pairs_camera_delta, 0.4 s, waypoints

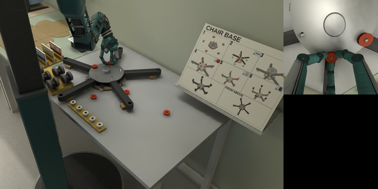R -177 -184 1512, -3 79 61, -81 -38 44, 23, tips 0 -19 151, 18 11 152, -17 10 151. Base. Camera 1640, 4 -79 -61

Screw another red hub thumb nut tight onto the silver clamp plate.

position x=-2 y=-1 z=+0 rotation rx=+0.2 ry=-0.1 rz=+0.1 grip=-14 thumb thumb_x=+0 thumb_y=-1 thumb_z=+0 index index_x=-1 index_y=+0 index_z=+0 middle middle_x=+0 middle_y=+0 middle_z=+1 | base forward=+0 left=+0 turn_left=+0.0
